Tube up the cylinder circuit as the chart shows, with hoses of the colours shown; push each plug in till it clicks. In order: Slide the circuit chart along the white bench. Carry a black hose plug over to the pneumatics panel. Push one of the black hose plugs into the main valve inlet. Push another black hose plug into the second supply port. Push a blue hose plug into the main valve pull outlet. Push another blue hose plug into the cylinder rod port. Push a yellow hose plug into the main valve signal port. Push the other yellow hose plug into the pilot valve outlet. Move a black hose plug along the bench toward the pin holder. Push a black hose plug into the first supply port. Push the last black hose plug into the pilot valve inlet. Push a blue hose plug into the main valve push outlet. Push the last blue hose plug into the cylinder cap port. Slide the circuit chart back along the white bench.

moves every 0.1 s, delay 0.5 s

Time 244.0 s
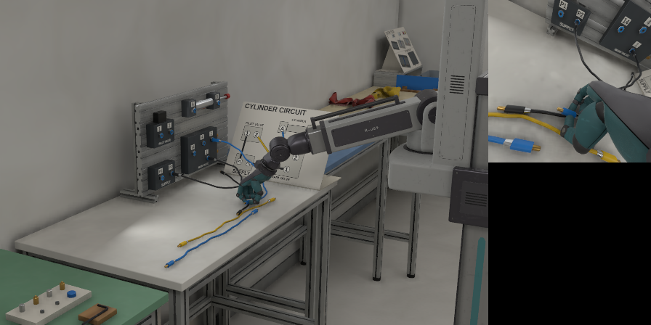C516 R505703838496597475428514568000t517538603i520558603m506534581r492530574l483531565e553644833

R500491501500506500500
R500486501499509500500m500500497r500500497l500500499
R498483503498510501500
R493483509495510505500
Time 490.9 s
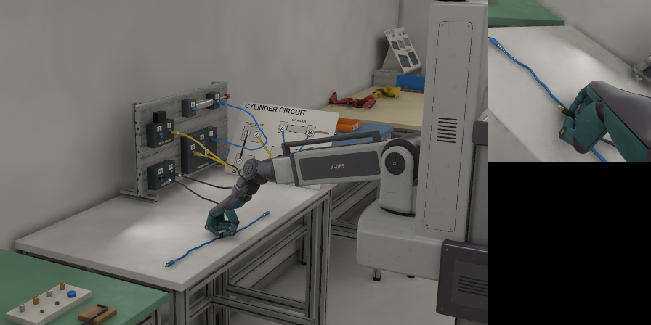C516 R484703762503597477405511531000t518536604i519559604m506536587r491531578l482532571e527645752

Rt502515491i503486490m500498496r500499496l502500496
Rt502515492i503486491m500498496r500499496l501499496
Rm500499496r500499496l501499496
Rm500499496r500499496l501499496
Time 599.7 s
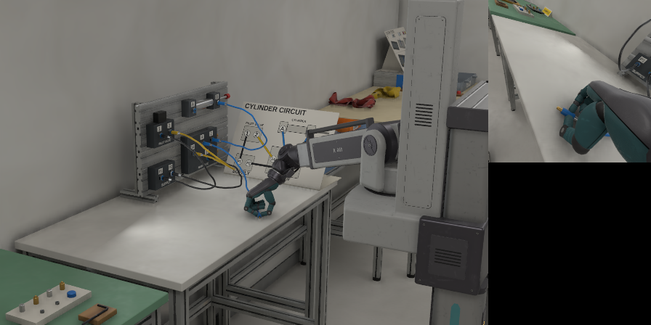C516 R513704810502597474400499491000t518537603i519557603m507533579r492529572l483531563e550649808

Rm500500497r500500497
hold
hold
R499499500497500499500t501515490i504485490m500501499r500501498
R499495500494501499500t501516490
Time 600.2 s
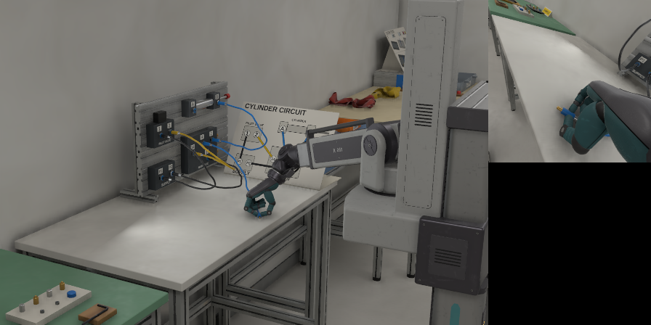C516 R513704810502597474400499491000t519537603i519557603m507532573r492528566l483531558e550649808

R499490501491502499500t501514490i503486491
R500487501489504499500t500510493i502490494m500500499r499500498l500501500
R498484505490508499500t500507495i501493496
R496482509491512499500
R495483512494516499500l501500501
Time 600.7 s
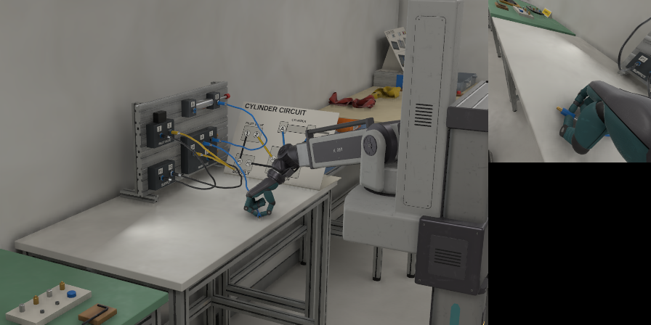C516 R513703809503596471400500491000t518537604i519557603m507532570r492528565l483531557e550649809

R495483513496518499500
R495482513497518499500t501508494i502491495
R494482514498518499500
R494480515499519498500t501507495i502492496
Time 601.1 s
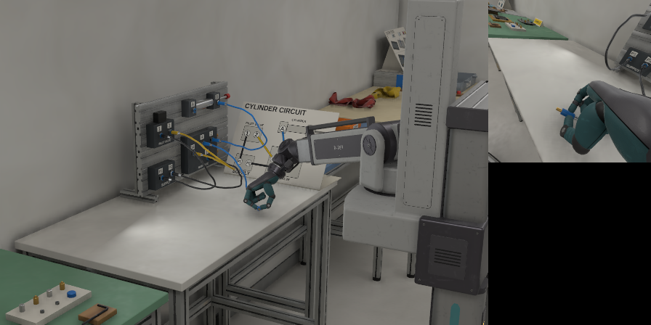C516 R512696810500591457400500500000t518537604i519557604m507532569r492529564l483531556e550646813

R494478514500519498500t500509494i501491495
R493476514500519498500t501511492i502489493
R493474514500519498500t501512491i502487492
R493472515501518497500t501514490i503486491
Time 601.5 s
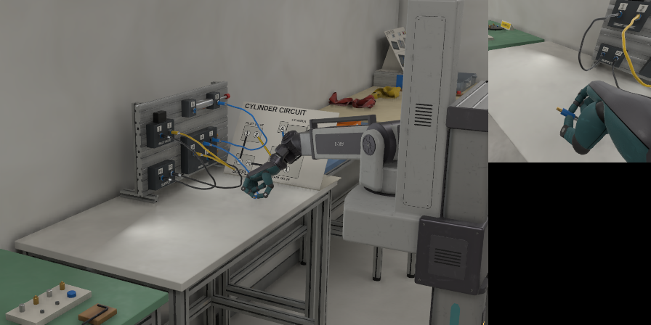C516 R510688816490588453404503527000t518537604i519557604m507532569r492529564l483531556e553641814

R493470514502518496500t502515489i504485490
R493469514503518495500t502516488i504484489
R493468514503518495500
R493468513502517495500
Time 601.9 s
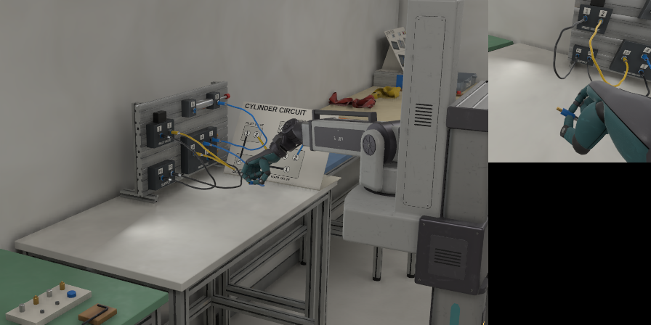C516 R507678822480588457416507553000t518537604i519557604m507532569r492529564l483531556e553632811

R493469512502517495500
R494472510502516495500
R495475509501514495500
R496479507501512496500
